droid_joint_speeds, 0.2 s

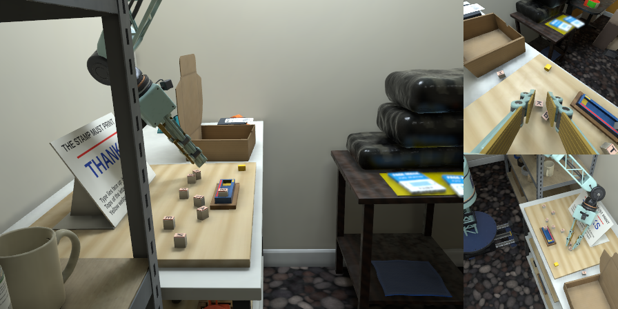R joints 43 68 59 -39 66 121, 613 -816 86, -48 -34 -81, -59 81 0, 30. Torso joints 198. Base. Camera 400 250 400, 10 -96 -28, -100 -9 -5

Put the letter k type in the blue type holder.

[0.01, 0.05, -0.03, -0.01, -0.02, 0.00, 0.83, 0.000, 0.000, 0.000, 0.00]
